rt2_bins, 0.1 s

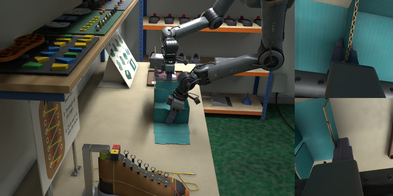R 396 -171 70, 0 -1 -100, 10 -100 1, 0. L 374 160 19, 32 3 -95, 8 -100 0, 6. Base. Camera 330 1507 739, 10 -91 -41, -99 -12 1

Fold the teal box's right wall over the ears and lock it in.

0 128 128 128 128 128 128 255 128 128 128 128 128 128 255 128 128 128
